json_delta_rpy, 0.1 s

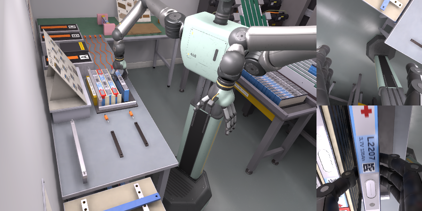R 148 -579 116, -4 1 -100, -91 42 4, 26, tips 0 -22 144, 23 21 147, 0 21 147, -23 21 146. L 423 244 467, 0 0 -100, 0 -100 0, 126, tips 0 76 145, 23 -74 147, 0 -74 147, -23 -74 147. Base. Camera 1116 483 1039, -64 -46 -62, -66 75 12

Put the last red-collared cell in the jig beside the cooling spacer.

{"right": {"position": {"x": -0.3, "y": -0.3, "z": -5.6}, "grip": 0.09}}
